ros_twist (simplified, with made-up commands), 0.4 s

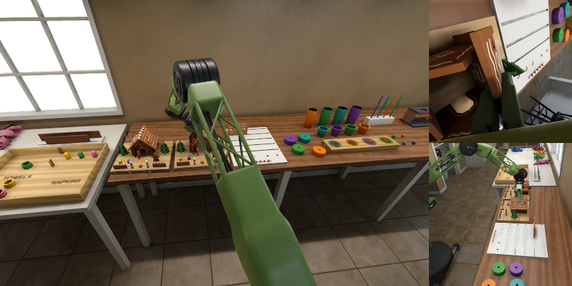R 989 120 109, 0 -71 -71, 0 -71 71, 6. Base. Camera 27 185 757, 80 -9 -60, -11 -99 0

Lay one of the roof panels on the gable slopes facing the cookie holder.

twist: {linear: {x: 0.001, y: 0.009, z: -0.009}, angular: {x: 0.00, y: 0.00, z: 0.02}}
gripper: {position: 0.000}
cmd_vel: {linear: {x: 0.000, y: 0.000}, angular: {z: 0.000}}
